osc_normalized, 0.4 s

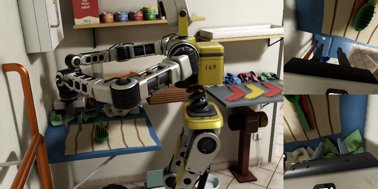R 552 -28 122, 0 0 -100, 97 23 0, 43. L 490 271 122, 0 0 -100, -97 -23 0, 43. Base. Camera 137 1276 588, 7 -95 -31, -100 -6 -5

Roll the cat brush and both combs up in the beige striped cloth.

[0.043, -0.135, 0.001, 0.001, 0.000, -0.062, 0.21, 0.109, -0.121, -0.001, -0.001, 0.003, -0.069, 0.21, -0.045, -0.001, 0.086]
